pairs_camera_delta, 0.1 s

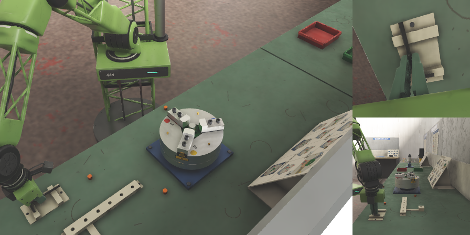R -393 240 914, 14 58 80, 67 55 -51, 6. Base. Camera 838, 2 -70 -72

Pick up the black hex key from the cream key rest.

position x=+0 y=-12 z=-12 rotation rx=-0.1 ry=+0.0 rz=+0.0 grip=-6 | base forward=+0 left=+0 turn_left=+0.0
